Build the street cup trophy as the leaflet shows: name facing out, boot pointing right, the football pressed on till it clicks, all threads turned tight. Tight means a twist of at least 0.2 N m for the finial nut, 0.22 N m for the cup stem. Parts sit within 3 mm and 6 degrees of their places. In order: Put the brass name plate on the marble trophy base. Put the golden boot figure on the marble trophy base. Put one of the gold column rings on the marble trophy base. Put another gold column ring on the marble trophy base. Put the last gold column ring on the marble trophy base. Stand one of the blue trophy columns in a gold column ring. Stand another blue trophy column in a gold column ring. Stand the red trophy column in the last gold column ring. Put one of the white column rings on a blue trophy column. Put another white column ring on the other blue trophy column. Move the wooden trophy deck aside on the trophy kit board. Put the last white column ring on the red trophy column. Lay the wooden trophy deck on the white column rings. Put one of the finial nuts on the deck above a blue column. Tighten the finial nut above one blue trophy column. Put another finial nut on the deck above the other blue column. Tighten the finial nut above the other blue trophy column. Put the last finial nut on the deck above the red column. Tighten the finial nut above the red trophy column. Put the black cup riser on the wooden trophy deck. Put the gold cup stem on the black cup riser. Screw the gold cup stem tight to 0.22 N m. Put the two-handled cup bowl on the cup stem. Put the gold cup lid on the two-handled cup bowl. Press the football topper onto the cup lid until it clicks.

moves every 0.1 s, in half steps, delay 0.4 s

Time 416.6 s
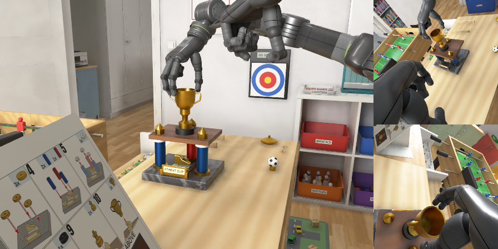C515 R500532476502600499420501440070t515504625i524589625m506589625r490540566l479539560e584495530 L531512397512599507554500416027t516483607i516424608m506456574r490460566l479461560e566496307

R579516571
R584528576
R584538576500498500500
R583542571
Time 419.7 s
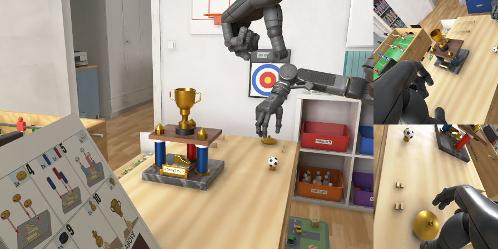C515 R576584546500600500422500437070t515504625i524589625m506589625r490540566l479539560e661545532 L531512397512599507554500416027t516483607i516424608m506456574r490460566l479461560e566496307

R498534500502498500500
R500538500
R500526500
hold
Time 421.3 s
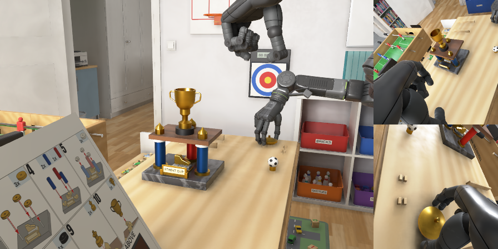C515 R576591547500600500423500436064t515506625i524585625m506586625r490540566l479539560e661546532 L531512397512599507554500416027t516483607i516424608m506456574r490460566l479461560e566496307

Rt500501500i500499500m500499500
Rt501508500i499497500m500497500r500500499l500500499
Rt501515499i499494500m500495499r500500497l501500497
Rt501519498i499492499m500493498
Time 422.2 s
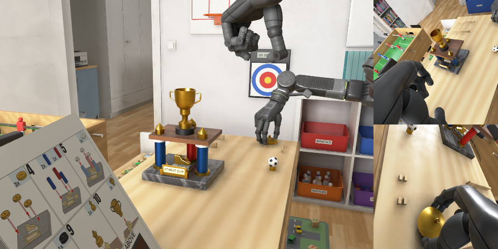C515 R576591547500600500423500436053t515511625i524580625m506580625r490540563l479539557e661546532 L531512397512599507554500416027t516483607i516424608m506456574r490460566l479461560e566496307

R467408466
R451406452r500501498l500500498e464476525
R443414444500498500500
R436420439
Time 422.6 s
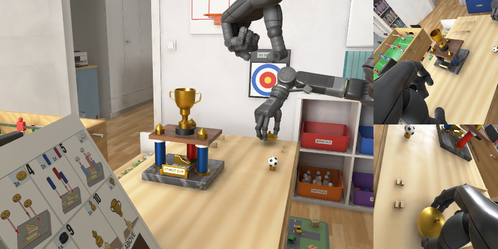C515 R575584546500600500423500436053t515511625i524579626m506579625r491540560l479539555e660544533 L531512397512599507554500416027t516483607i516424608m506456574r490460566l479461560e566496307

R434426436r499501499l500501499
R433428434
R431432432
R430434429500498502500r500501499l500501499
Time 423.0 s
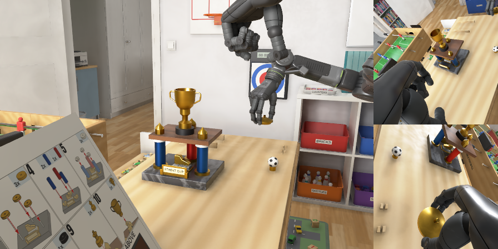C515 R564565536500600501423500436053t515511625i524579626m506579625r491541558l479539552e652539538 L531512397512599507554500416027t516483607i516424608m506456574r490460566l479461560e566496307

R428438429
R428440429
R426442428498498500500t500519497r500501499l500501500
R426444426
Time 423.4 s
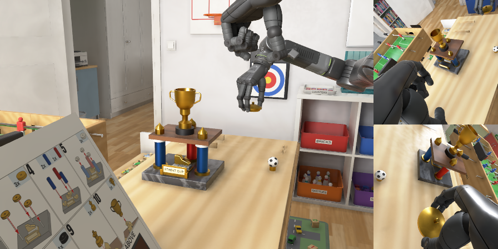C515 R552554524500600501424500436053t515511625i524579626m506579625r490541557l479540552e639529543 L531512397512599507554500416027t516483607i516424608m506456574r490460566l479461560e566496307

R426446426
R424448426
R424448426e413432477
R424452426502498502500
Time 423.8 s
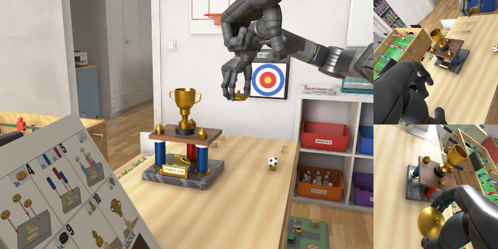C515 R536541509500600500425500434053t514511624i524579626m506579625r490542556l478542551e622518545 L531512397512599507554500416027t516483607i516424608m506456574r490460566l479461560e566496307

R424452426502498502500
R423460422
R423462422
R430474429500498502500
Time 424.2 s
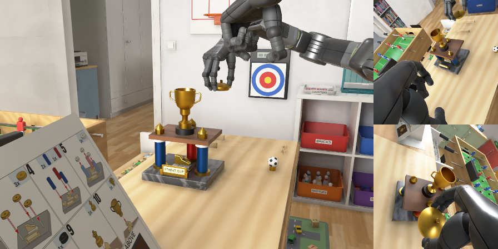C515 R520532495500600500425500434053t514511624i524579626m506579625r490543556l478542551e605505541 L531512397512599507554500416027t516483607i516424608m506456574r490460566l479461560e566496307

R441484442
R463506463e463486473
R482516480e482496488
R497516493e497498497
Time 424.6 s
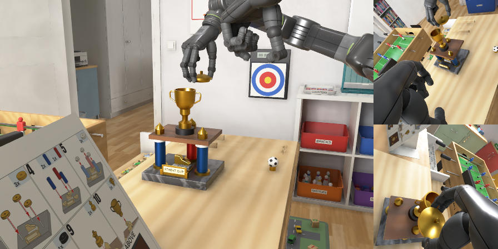C515 R507526482500600500426500433053t514511624i524579626m506579625r490543556l478542551e589495532 L531512397512599507554500416027t516483607i516424608m506456574r490460566l479461560e566496307

Re498502500
Rt502519498
hold
hold
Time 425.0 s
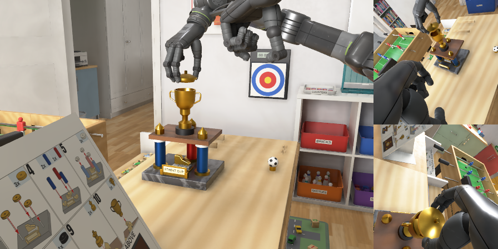C515 R500527475500600500426500433053t514511624i524579626m506579625r490543556l478542551e584493529 L531512397512599507554500416027t516483607i516424608m506456574r490460566l479461560e566496307

hold
hold
R505498497
hold
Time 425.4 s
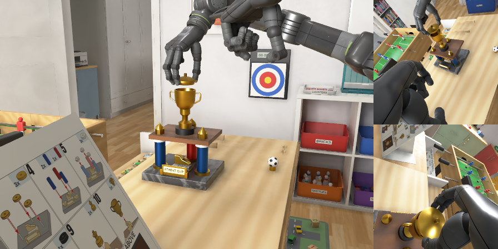C515 R500528475499600500426500433053t515511624i524579626m506579625r490543556l478542551e584493529 L531512397512599507554500416027t516483607i516424608m506456574r490460566l479461560e566496307

hold
R502496498
hold
hold
R500508498497500497500
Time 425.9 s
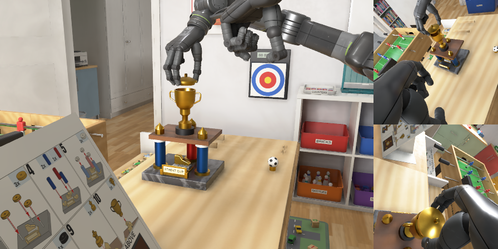C515 R500528475499600500426500433053t515511624i524579626m506579625r490543556l478542551e584494529 L531512397512599507554500416027t516483607i516424608m506456574r490460566l479461560e566496307

R498516498495500495500
R498518498
R498510498
R500506498
R502506498
R502508498
R502508498
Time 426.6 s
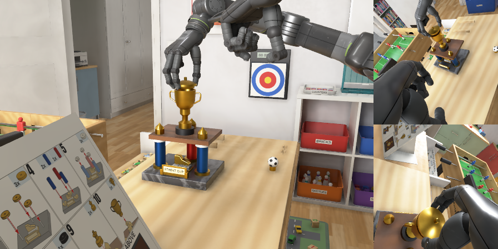C515 R499531475502600498426500433053t515511624i524579626m506579625r490543556l478542551e583495529 L531512397512599507554500416027t516483607i516424608m506456574r490460566l479461560e566496307

hold
hold
Rt501514499i500493499m500493499 L500498516
Rt500505500i500498500m500498500 L500498537
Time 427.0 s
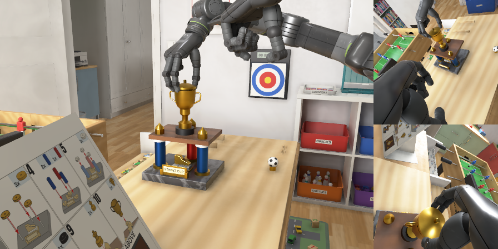C515 R499533475502600498426500433053t515511624i524579626m506579625r490543556l478542551e583496529 L531512397512599507554500416027t516483607i516424608m506456574r490460566l479461560e566496307

Rt500499500i500501500m500501500 L499498561502500500500
Rt500499500m500501500 L499498571
R502496498t500498500i500502500m500502500 L500498567
Rt500498500i500503500m500502500 L499498551
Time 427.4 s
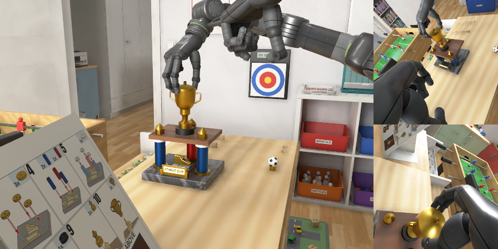C515 R499533475502600498426500433054t515510624i524579626m506579625r490543556l478542551e583496529 L531512400512599507554500416027t516483607i516424608m506456574r490460566l479461560e565495310

R503494497t500495500i500507500m500507500r500499502l500499501 L501498525
R503488497t500495500i500508500m500508500r500497503l500500503 L503498507
R503470497t500497500r500498506l500499504
R505452497r500499504l501497504
